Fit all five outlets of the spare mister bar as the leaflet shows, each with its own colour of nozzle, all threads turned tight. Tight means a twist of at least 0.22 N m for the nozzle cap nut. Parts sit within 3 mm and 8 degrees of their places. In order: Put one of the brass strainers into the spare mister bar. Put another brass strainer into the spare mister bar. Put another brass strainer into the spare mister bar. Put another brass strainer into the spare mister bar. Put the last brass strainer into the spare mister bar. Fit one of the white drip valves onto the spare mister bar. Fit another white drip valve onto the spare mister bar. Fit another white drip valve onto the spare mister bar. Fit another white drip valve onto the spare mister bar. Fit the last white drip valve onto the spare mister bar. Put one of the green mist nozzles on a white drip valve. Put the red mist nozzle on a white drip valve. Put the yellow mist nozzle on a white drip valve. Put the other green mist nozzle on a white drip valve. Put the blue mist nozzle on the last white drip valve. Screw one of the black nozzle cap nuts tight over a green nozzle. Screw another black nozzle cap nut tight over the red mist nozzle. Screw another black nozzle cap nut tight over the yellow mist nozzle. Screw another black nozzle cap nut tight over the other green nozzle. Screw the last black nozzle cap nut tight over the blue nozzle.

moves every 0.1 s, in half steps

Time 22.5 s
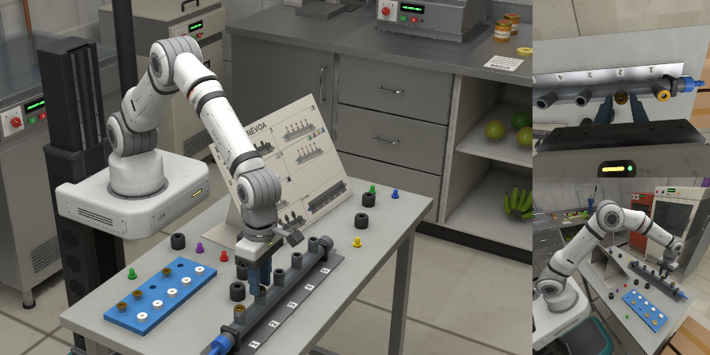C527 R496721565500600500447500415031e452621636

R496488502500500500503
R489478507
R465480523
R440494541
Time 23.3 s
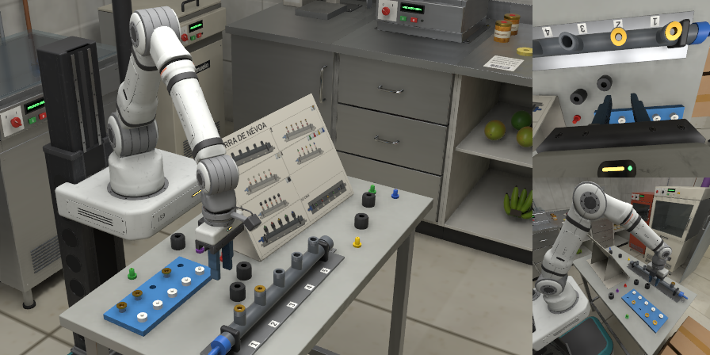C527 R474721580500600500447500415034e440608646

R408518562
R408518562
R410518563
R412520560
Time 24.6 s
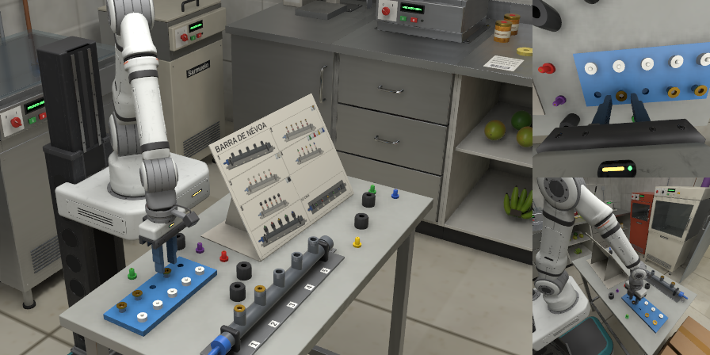C527 R443732601500600500447500415034e426599656

hold
R500506500
R500514500
R500516500
R500512500
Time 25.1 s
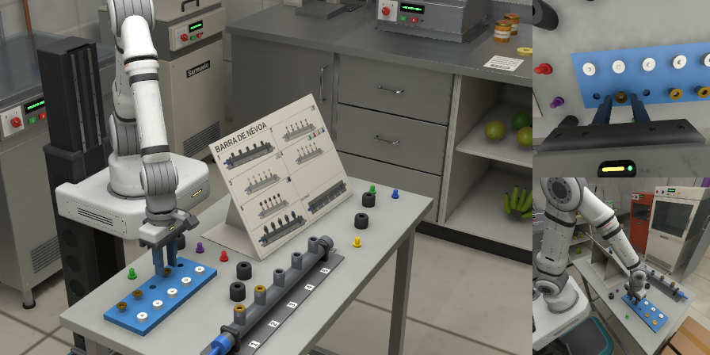C527 R443734601500600500447500415034e426600655

hold
hold
R500500500500500500494
hold
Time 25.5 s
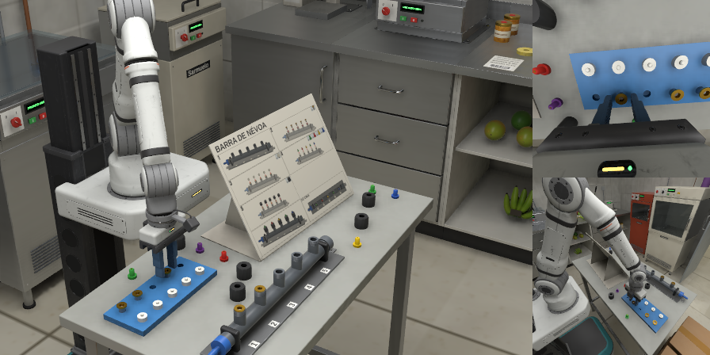C527 R443735601500600500447500415031e426600654

hold
R500500500
R500500500500502500491
hold
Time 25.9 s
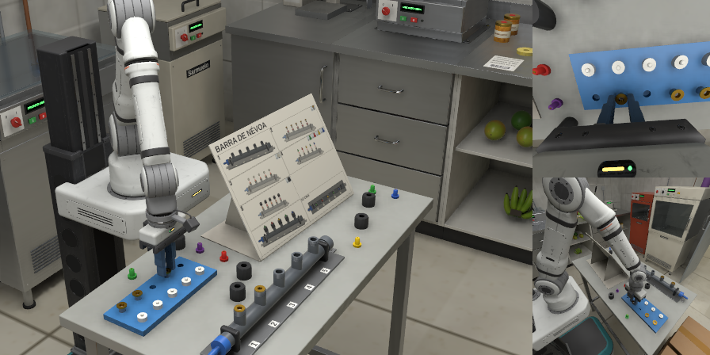C527 R443735601500600500447500415022e426600654

R500500500500500500494
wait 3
R500488500
R503474500
R524462493
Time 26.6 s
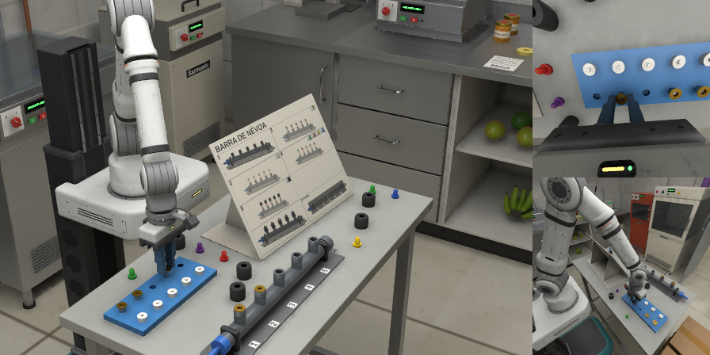C527 R443732601500600500447500415022e426599656

R545456486
R572460476
R588466471
R595472469
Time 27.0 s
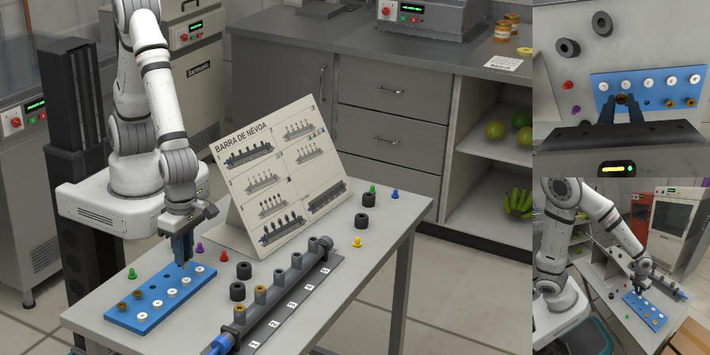C527 R456724597500600500447500415022e430599658

R598472469
R596472468
R595472469
R595474469
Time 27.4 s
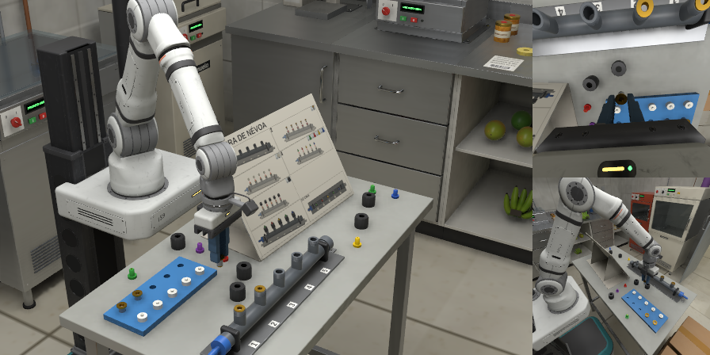C527 R477719590499600500447500415022e439603654

R598474469
R598474469
R592474470
R581482474
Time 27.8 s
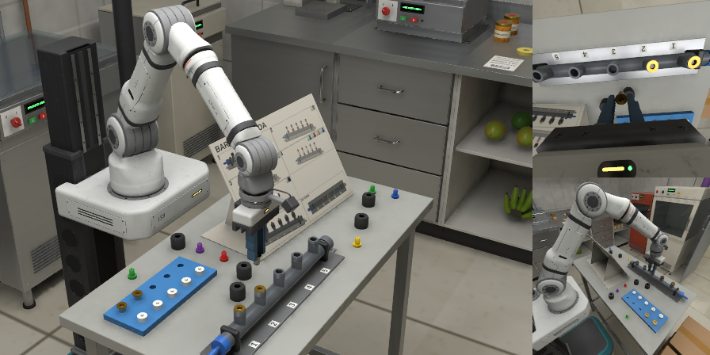C527 R497713584500600500447500415022e448609650

R566492479
R541504487
R518512494
R504512498
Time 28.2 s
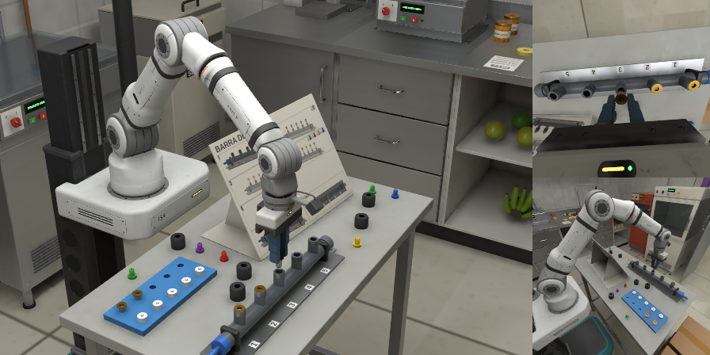C527 R506713581500600500447500415022e454614646

R501508498
R500502500
hold
hold
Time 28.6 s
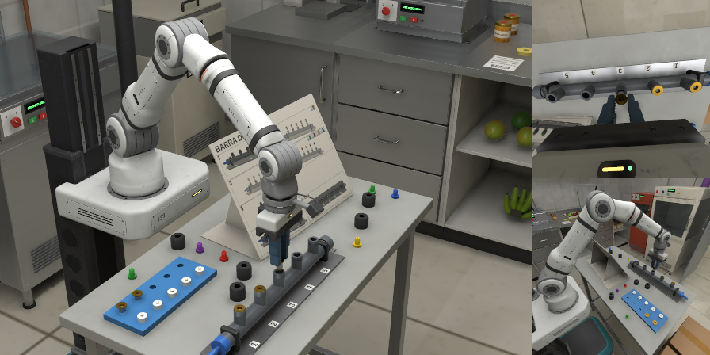C527 R507714581500600500447500415022e454614646

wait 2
R500502500
R500506500
R500510500
R500512500
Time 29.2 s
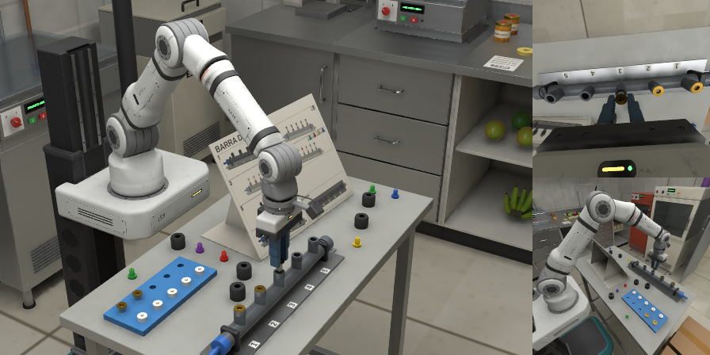C527 R507716581500600500447500415022e454615646

R500512500
R499512502
R499512502
R499510502
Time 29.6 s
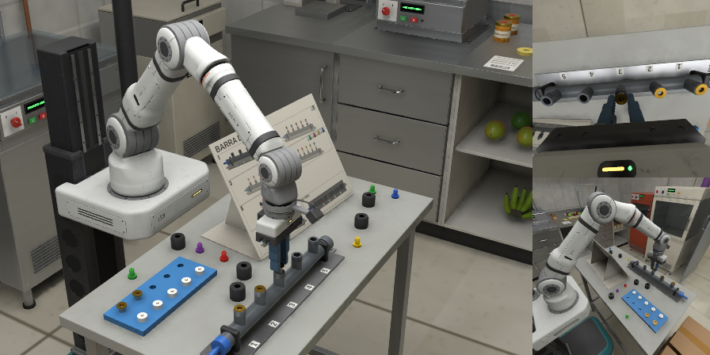C527 R507718581500600500447500415022e455615645

R500510500
R500512500
R500512500
R500508500
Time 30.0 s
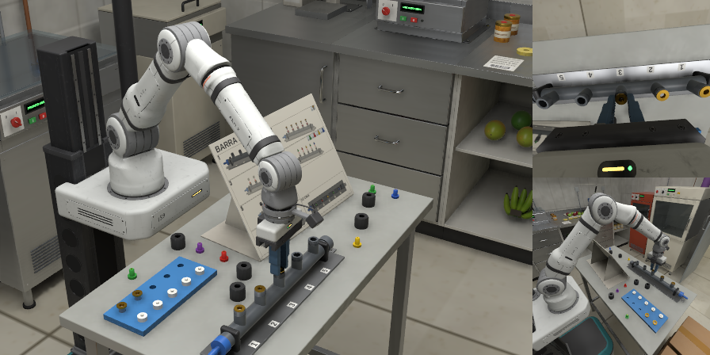C527 R507720581500600500447500415022e455616644

hold
hold
R500500500500500500510
R500500500500500500509
hold
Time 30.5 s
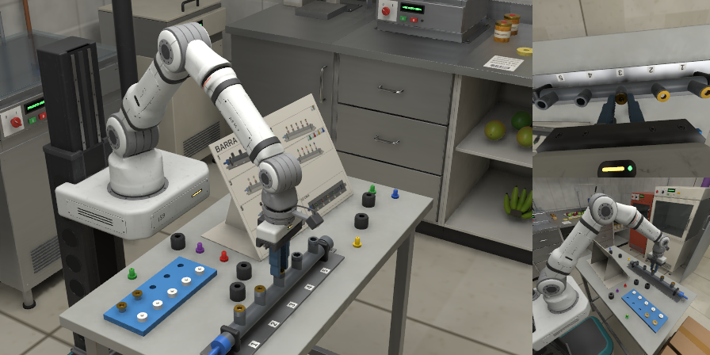C527 R507721581500600500447500415024e456616644

hold
hold
hold
R494488501500500500503
R484478500
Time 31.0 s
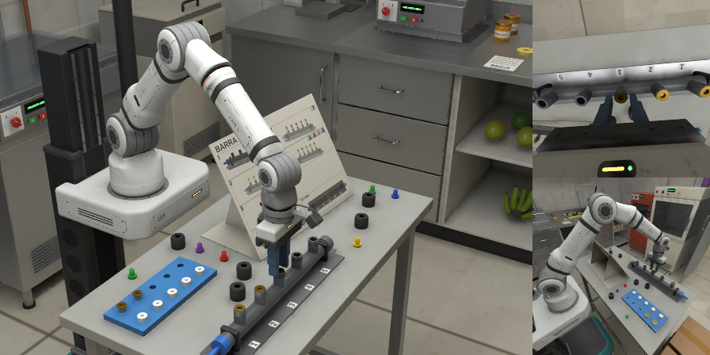C527 R506720581500600500447500415032e455616645

R456480500
R426492499
R403502498
R393510498
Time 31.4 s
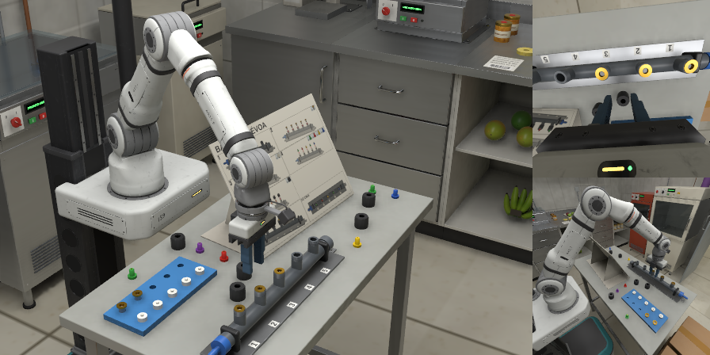C527 R490719580500600500447500415034e448611647

R389516500
R389518500
R391516501
R391516501
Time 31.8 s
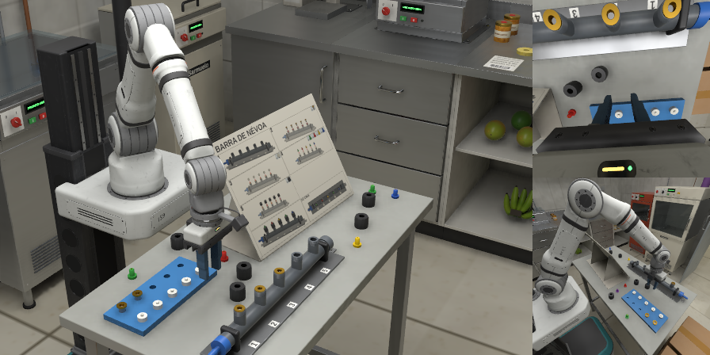C527 R467722581500600500447500415034e437606647

R390516498
R390516498
R390516498
R392516499
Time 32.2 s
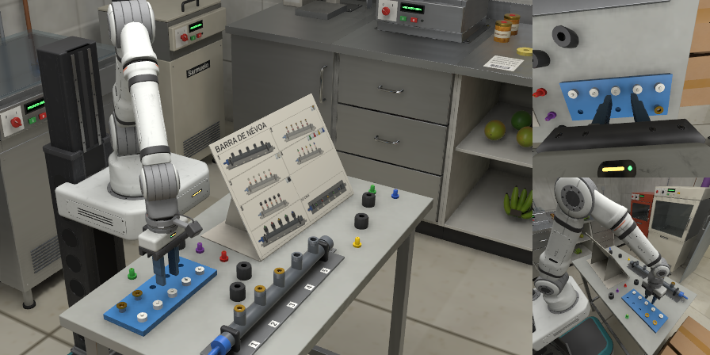C527 R444726580500600500447500415034e427604647

R403520501
R422524501
R452524499
R478522498
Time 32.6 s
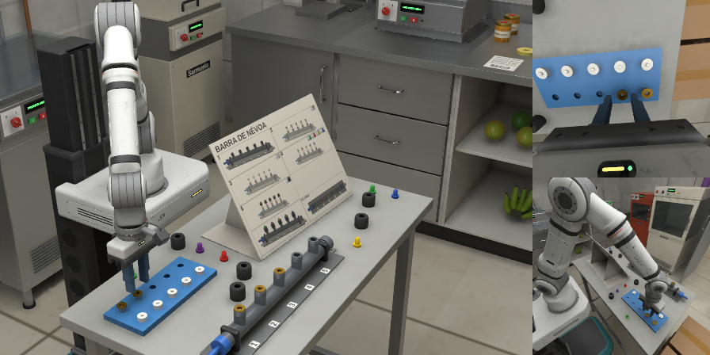C527 R430730580500600500447500415034e420604645

R496514499
R500506500
R500502500
hold
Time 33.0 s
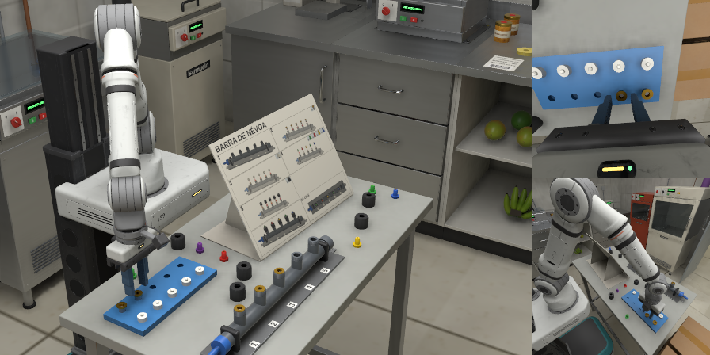C527 R429732580500600500447500415034e420605644

hold
hold
R500506500
R500514500
R500516500
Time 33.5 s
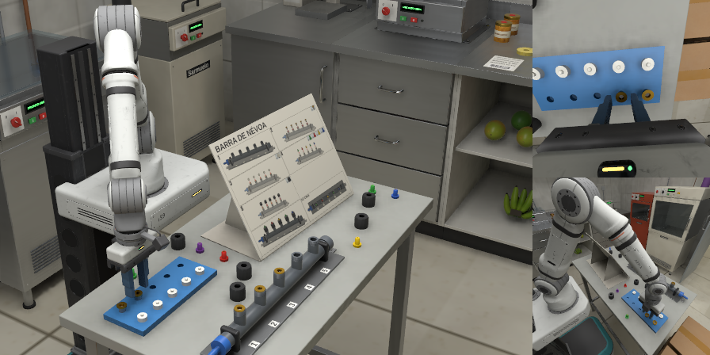C527 R430733580500600500447500415034e421606643

R500512500
hold
hold
R500500500500500500494
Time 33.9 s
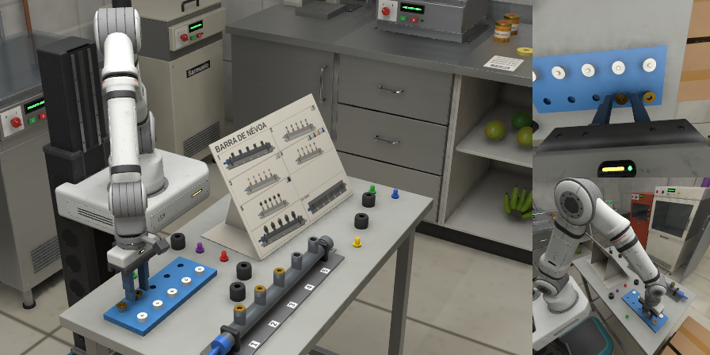C527 R430735580500600500447500415034e421606642

hold
hold
hold
R499500502500500500491
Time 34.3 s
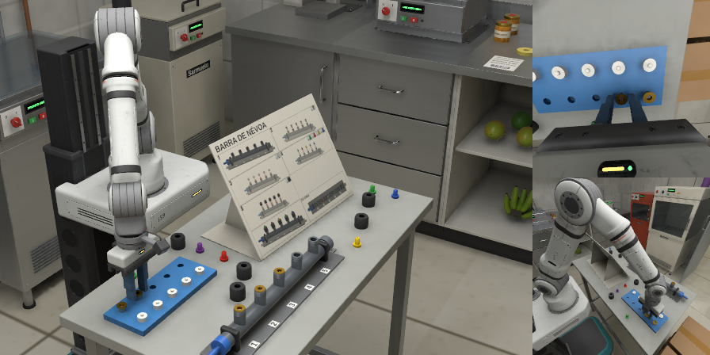C527 R430735580500600500447500415028e421606642

hold
R500500500500500500494
hold
hold
